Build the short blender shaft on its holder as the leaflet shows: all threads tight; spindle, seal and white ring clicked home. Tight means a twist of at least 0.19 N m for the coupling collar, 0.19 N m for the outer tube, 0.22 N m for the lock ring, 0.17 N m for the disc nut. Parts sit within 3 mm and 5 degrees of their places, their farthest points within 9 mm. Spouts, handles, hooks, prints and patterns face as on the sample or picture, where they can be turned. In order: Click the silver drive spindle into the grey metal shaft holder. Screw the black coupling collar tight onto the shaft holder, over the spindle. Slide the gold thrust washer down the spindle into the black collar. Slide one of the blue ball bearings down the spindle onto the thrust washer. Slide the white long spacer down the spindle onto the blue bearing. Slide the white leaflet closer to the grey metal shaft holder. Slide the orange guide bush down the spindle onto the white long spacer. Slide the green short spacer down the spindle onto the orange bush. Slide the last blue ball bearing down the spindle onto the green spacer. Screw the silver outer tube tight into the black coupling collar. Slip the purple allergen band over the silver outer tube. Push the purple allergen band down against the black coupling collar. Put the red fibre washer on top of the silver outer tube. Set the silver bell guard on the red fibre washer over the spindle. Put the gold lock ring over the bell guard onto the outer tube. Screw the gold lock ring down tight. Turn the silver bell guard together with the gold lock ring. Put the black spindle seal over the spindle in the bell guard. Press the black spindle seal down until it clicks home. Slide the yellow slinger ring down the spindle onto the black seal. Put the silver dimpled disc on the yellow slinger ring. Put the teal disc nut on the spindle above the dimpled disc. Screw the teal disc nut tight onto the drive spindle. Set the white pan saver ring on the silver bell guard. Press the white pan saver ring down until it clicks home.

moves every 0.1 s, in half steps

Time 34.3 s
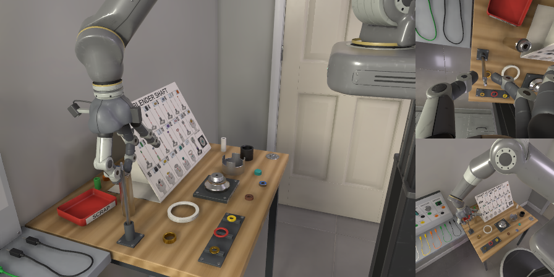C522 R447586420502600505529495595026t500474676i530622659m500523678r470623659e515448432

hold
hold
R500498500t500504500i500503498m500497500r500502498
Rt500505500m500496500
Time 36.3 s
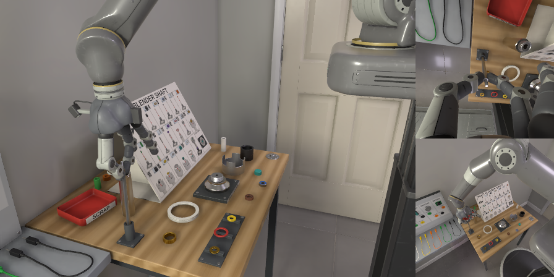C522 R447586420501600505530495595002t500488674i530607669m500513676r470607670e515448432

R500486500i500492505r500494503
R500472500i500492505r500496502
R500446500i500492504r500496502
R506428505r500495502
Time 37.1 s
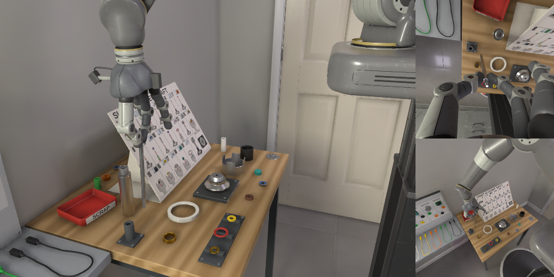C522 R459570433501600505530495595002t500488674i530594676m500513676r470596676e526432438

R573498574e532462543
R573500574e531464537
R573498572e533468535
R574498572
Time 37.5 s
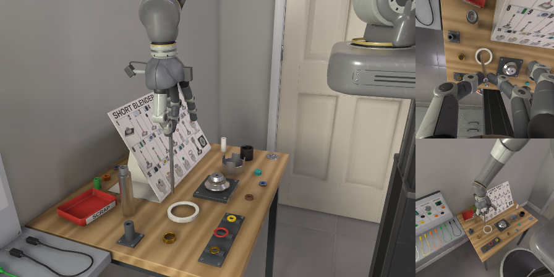C522 R475570450501600504529496595002t500488674i530594676m500513676r470595677e534424447

R574498572
R575496574
R573494574
R571494572
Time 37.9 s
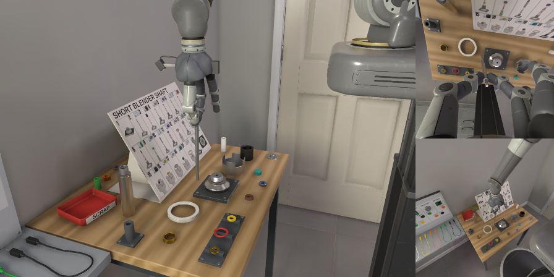C522 R491569466501600504529496595002t500488674i530594676m500513676r470595677e542418455

R566498569
R558502561
R540506543
R522510524
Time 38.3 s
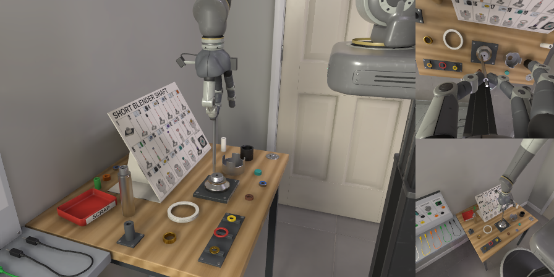C522 R502570478501600504529496595002t500488674i530594676m500513676r470595677e547415462

R509508509
hold
hold
hold
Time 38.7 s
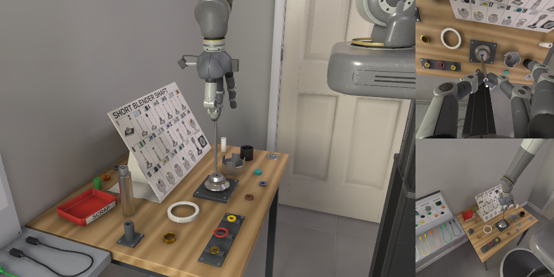C522 R502571478501600505529495595002t500488674i530594676m500513676r470595677e547415462

R500506498504500498500
R502512498508500495500
R502512498
R500510498502500498500
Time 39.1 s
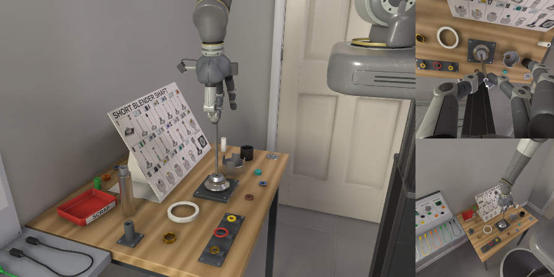C522 R502573478503600508529491595002t500488674i530594676m500513676r470594677e544417459

R502510502
R500510502
R500512498
R500512498
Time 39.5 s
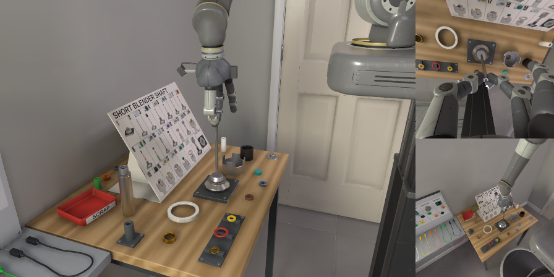C522 R502576478504600508529491595002t500488674i530594676m500513676r470594677e542418459

hold
hold
hold
R502508500
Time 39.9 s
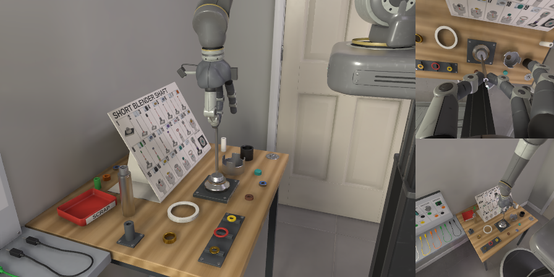C522 R503577478504600508529491595002t500488674i530594676m500513676r470594677e541419459

R500516500
R500520500
R500518500
R500516500m500446459
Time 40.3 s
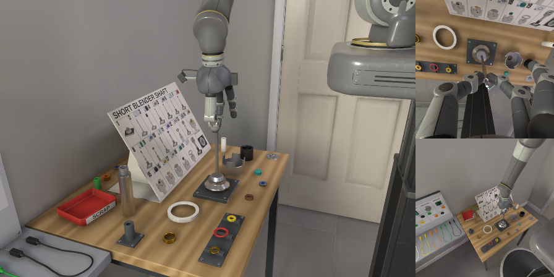C522 R503580478504600508529491595002t500488674i530594676m500513676r470594677e538421460

R500516500
R500516500
R498518500
Rm500447460
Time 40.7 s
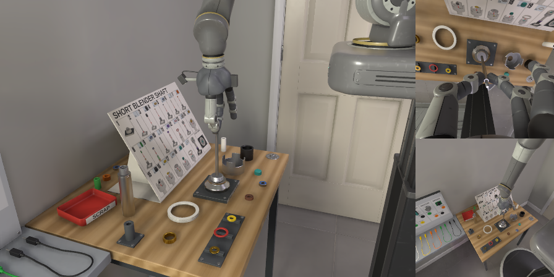C522 R503581478504600508529491595002t500489673i530594676m500514676r470594677e537422460

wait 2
R500512502
R500506502
R500502502
R500498502
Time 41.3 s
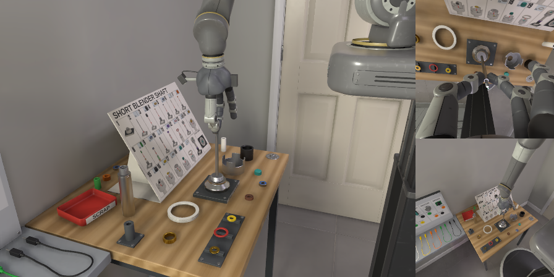C522 R503581478504600508529491595002t500488673i530594676m500514677r470594677e537421460

hold
hold
R498498500
R498496500
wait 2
Rt500519491m500469484
Rt500500499m500499500
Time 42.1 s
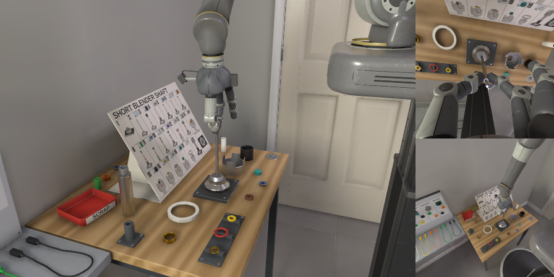C522 R503581478504600508529491595003t500488674i530594676m500514677r470594677e537421460

Rt500499500m500501500
Rt500498500m500502500
Rt500497499m500502499
Rt500491500i500509496m500507499r500509496
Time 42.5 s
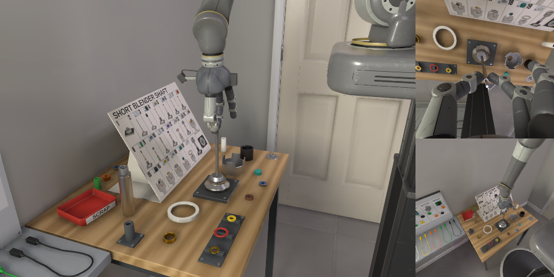C522 R502580478504600508529491595010t500484674i530594676m500517677r470595676e538421460

Rt500487501i500519489m500510500r500517491
Rt500490502i500520489m500508501r500523486
Ri500518488m500504501r500519487
Rt500497501i500513490
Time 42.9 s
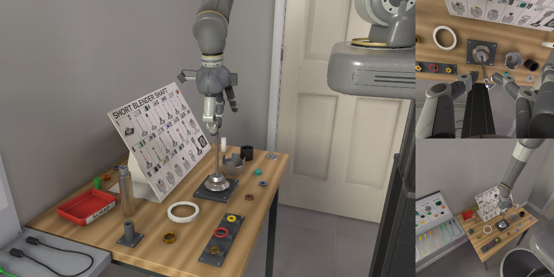C522 R502580478504600508529491595028t500474675i530617664m500525678r470618663e538421460

R502494500i500509493r500507493
R504484502500496500500i500506495r500505496e517488507
R521486506500480500500t500491500m500508500e523484514
R550498518500458500500t500482500m500517500
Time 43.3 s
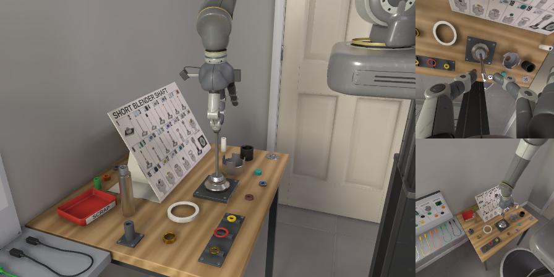C522 R506578479503600509518491598036t500470676i530624657m500529678r470624657e541419461

R567516532500442500500
R574534548500432500500
R573546560500430496500
R564550567503430488500
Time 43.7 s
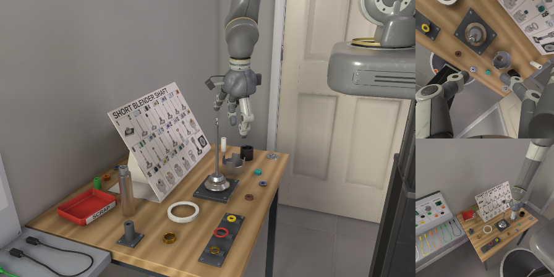C522 R521586490500600509467491594063t500456676i530624657m500542678r470624657e542420471

R552552572506430481500
R541552579510432479500
R531550582514436477500
R523548582520438478500
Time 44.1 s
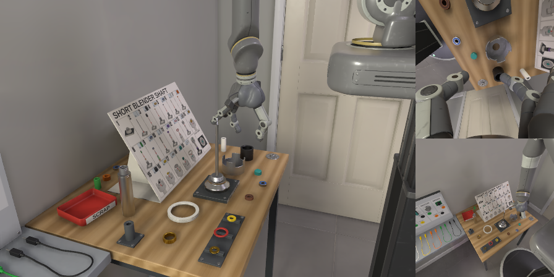C522 R530598508509598519423495564064t500455676i530624657m500542678r470624657e529432474

R515544577523442482500
R508538570525450484500e405610382
R504534568525456488500e420622383
R502538570525462490500e433632393
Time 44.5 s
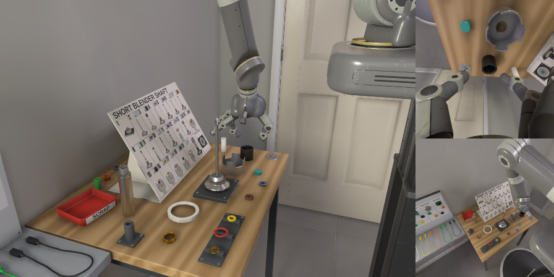C522 R533607524509592538405497530064t500455676i530624657m500542678r470624657e510454453

R498546568527472492500e449640418
R497546554522484494500e467620449
R497538530512494497500e481576471
R499524512e491538487
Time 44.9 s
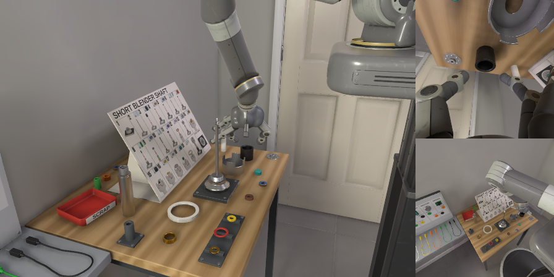C522 R533616534509587549402499520064t500455676i530624657m500542678r470624657e503477444

R500510502502500502500e497520494
Re499506494
hold
hold
hold
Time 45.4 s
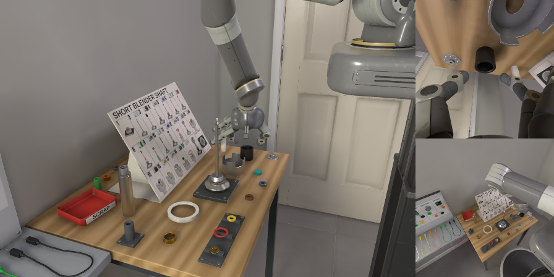C522 R533616534508587549402498520064t500455676i530624657m500542678r470624657e502479443

R498510500
R496520500
R496528500
R498534500
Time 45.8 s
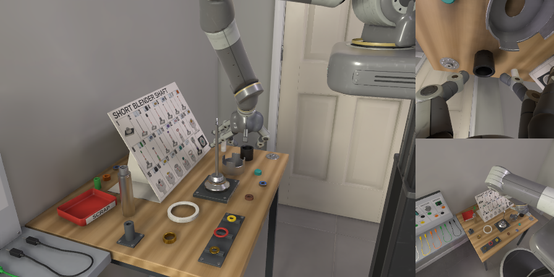C522 R532620534508587549402498520064t500455676i530624657m500542678r470624657e502483443

R500530500
R500520500
hold
hold
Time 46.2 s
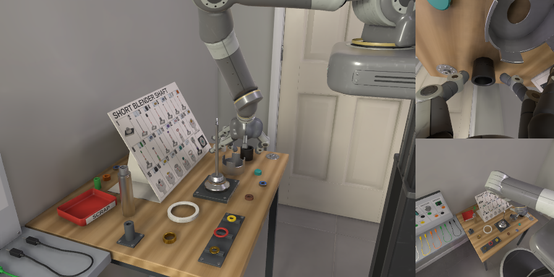C522 R532625534508587549402498520064t500455676i530624657m500542678r470624657e501488443

Rt500504500m500496500
Rt500505500m500495500
hold
Rt500505500m500495500
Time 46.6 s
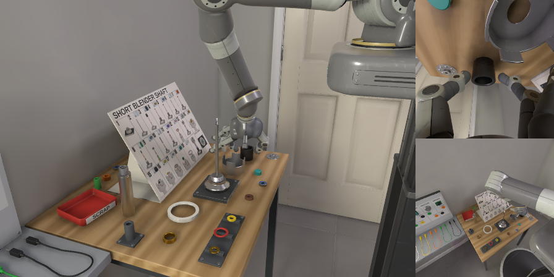C522 R532625534508587549402498520056t500459676i530624657m500538678r470624657e501488443

Rt500505500m500495500
Rt500505500m500495500
Rt500505500m500495500
Rt500505500m500495500
Rt500501500m500499500
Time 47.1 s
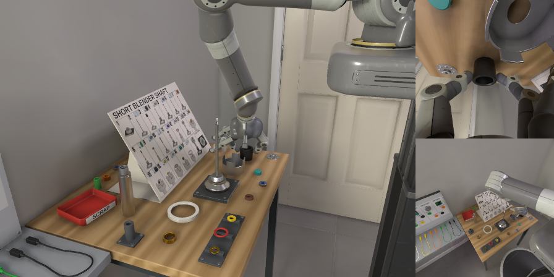C522 R532625534508587549402498520046t500464676i530624657m500533678r470624657e501488443

Rt500503499i500498501m500495498r500498501
Rt500506498i500493506m500490497r500494505
Ri500493506m500489497r500493506
Rt500507499i500492506r500492506
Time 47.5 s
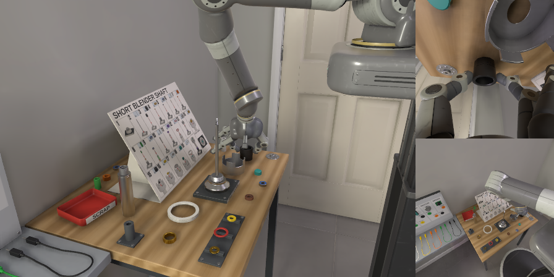C522 R532625534508587549402498520044t500465675i530618662m500532677r470619662e501488443

Ri500492506r500492506
Ri500492506r500492506
Ri500492505r500492505
Ri500492505r500492505
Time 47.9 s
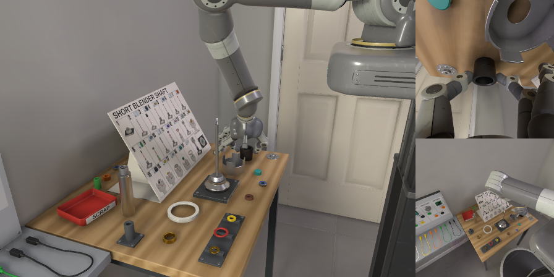C522 R532625534508587549402498520044t500465676i530608669m500532677r470609669e501488443

R500498500i500492505r500492505
R500488498i500492505r500492505
R499472494i500492504r500492504
R492450481500498500500
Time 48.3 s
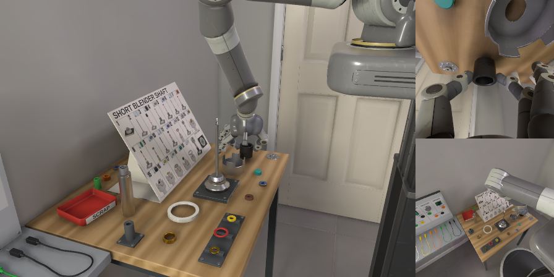C522 R532620533508587550402498519044t500465676i530599675m500532677r470599674e501485443

R485432463500496500500
R478422452500490500500i500497501m500490498r500496501
R473418446500486500500
R469418446500484500500
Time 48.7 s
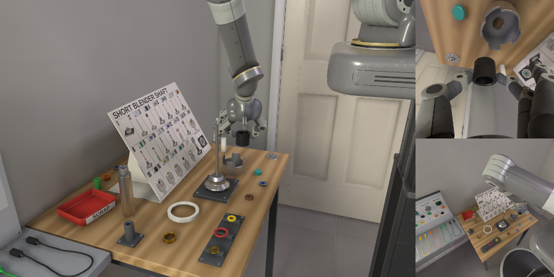C522 R526603522503587550401497511044t500465676i530595676m500532678r470594676e507466432

R467418447500482500500
R465418447502480498500
R463418447502478498500
R461420443500480500500
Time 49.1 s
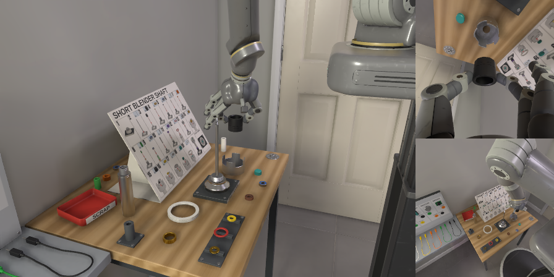C522 R519585510496586550400498495044t500465676i530595676m500532678r470594676e520446421

R463422441500480500500
R463426439500480498500
R460432433502482498500
R460440427502486500500
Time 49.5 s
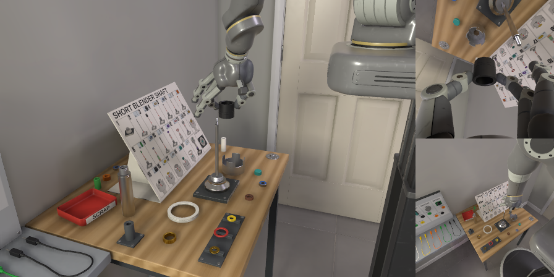C522 R510569495489586549402498481044t500465676i530595676m500532678r470594676e540427416

R463448423500490500500
R468462427
R474480436e534480497
R480496454e511496493
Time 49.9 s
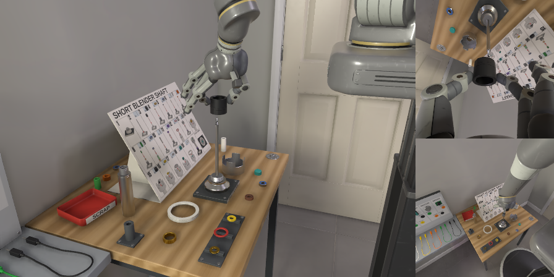C522 R504562480487587549403498478044t500465676i530595676m500532678r470594676e553418414

R489508471e499506490
R497508486
R498502496500498500500
hold
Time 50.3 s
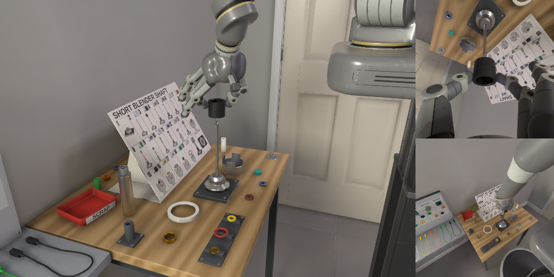C522 R503563477487586549403499477044t500465676i530595676m500532678r470594676e553419413

hold
R500508502
R502520502498500498500
R502532502
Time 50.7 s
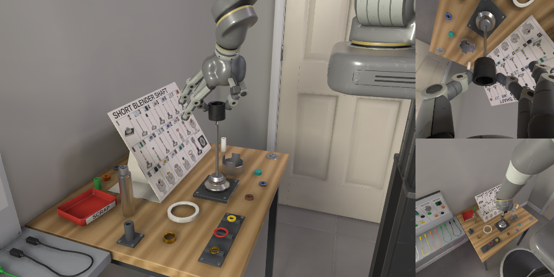C522 R503566477488587548403499477044t500465676i530595676m500532678r470594676e551420412

R500540502
R500536500
R500526500
R500520500
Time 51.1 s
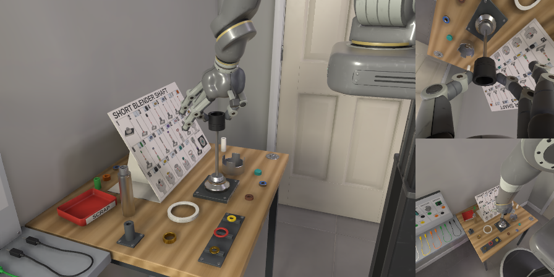C522 R503573477488587548403499477044t500465676i530595676m500532678r470594676e545427408

R502524500
R500538500
R500552500
R500562500
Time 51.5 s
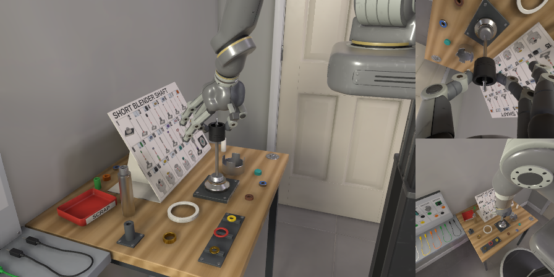C522 R503583477488587548403499477044t500465676i530595676m500532678r470594676e539435404

R500564500
R500564500
R500564500
R502564500
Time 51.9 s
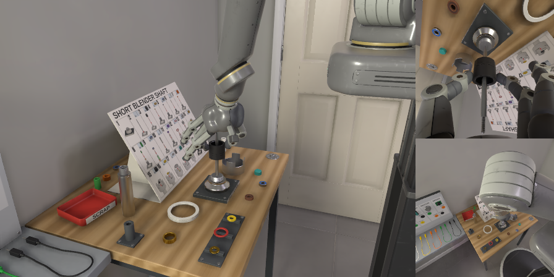C522 R503598477488587548403499477044t500465676i530595676m500532678r470594676e530451398

R502562498
R500558500
R500550500
R500536500
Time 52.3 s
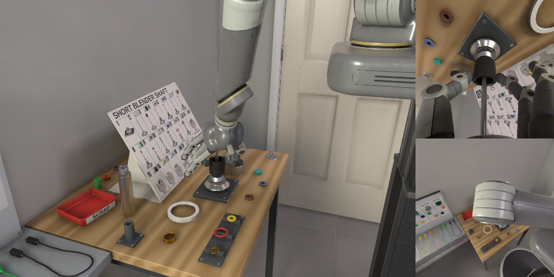C522 R503610477488587548403500477044t500465676i530595676m500532678r470594676e525465394

R502522500
R500514500
R500510500
R500506500
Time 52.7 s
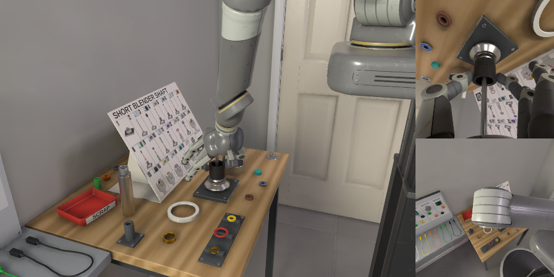C522 R503613477488587548403499477044t500465676i530595676m500532678r470594676e524469393

hold
hold
R498502500500518500500t500510497i500501499m500485496r500502500
R498502500500538500500t500513496i500501500m500480495
R496502500500556500500t500513496r500501500
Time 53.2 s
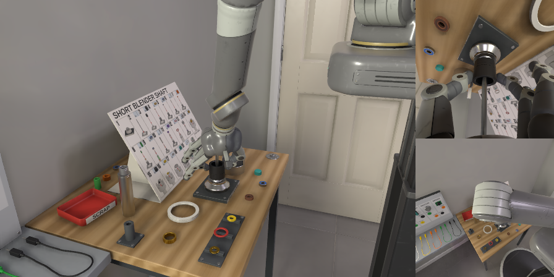C522 R503613477494587550400499491043t500466676i530596676m500532677r470596676e521467398

R494502501500570500500t500514496i500499501m500479494r500499500
R494502503500576500500
R494502503498576498500r500499500e462492594
R494502503498576498500
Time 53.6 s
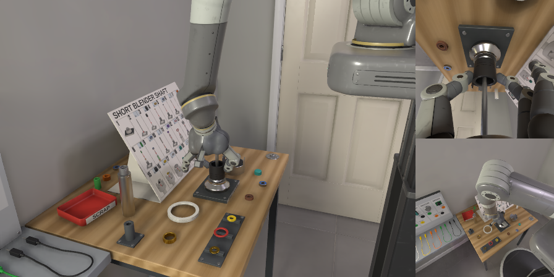C522 R503613477521586546410499544043t500466675i530595676m500532678r470595676e513463416

R494502505498576500500
R494502505500576500500
R496502504500578500500
R497502506498578500500
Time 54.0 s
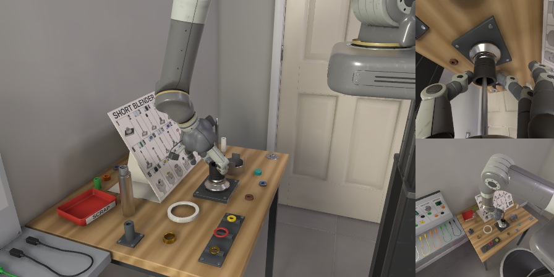C522 R502613478542586527449498586043t500466675i530595676m500532678r470594676e508466431

R499502506498576500500
R499502506498576500500
R499502506498578500500
R501502506498578500500
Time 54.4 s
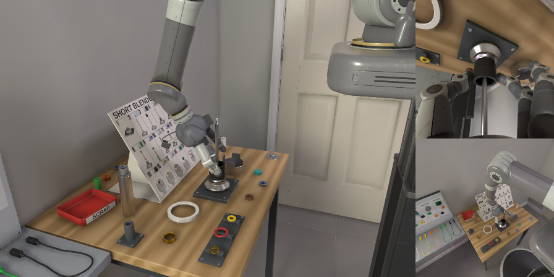C522 R502613478550587499505499600043t500466675i530595676m500532677r470594676e505468446

R501502506500576500500
R503502506500576500500
R503502506498576500500
R505500506498578500500
